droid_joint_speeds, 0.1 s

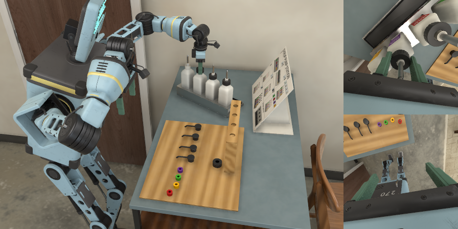R joints 133 41 -68 113 127 -115 85, 318 -181 433, 0 0 -100, 0 -100 0, 110. L joints 128 70 -113 89 -82 89 -154, 470 492 193, 0 0 -100, 16 -99 0, 41. Torso joints 481. Base. Camera 741 -1183 1172, -20 77 -60, 97 23 -4

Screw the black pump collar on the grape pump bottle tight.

[0.00, 0.00, 0.00, 0.00, 0.00, 0.00, 0.00, 0.00, 0.00, 0.00, 0.00, 0.00, 0.00, 0.00, 0.00, 0.50, 0.000, 0.000, 0.000, 0.00]
